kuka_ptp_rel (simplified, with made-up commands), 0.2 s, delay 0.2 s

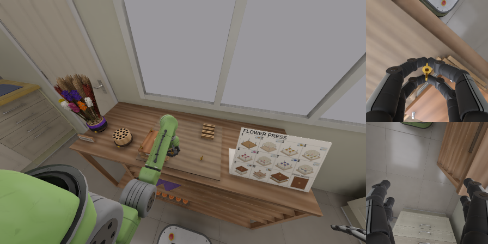R joints 66 -26 94 47 116 153 37, 236 -553 153, 0 0 -100, 98 22 0, 126, tips 18 -74 147, 18 74 147, -18 74 147, -18 -74 147. L joints -1 -20 80 48 55 -141 1, 487 188 94, -1 -1 -100, -58 82 0, 0, tips 18 6 145, 18 -6 146, -18 -7 145, -18 6 145. Torso joints 764. Base. Camera 111 20 755, 69 18 -70, 25 -97 0

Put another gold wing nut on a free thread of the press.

R: PTP_REL {A1 0.02, A2 0.01, A3 0.58, A4 -0.46, A5 -0.30, A6 0.36, A7 -0.33}
L: PTP_REL {A1 2.77, A2 1.76, A3 -0.05, A4 0.21, A5 2.20, A6 -3.33, A7 1.19}
SET_torso({t1 -2.4})
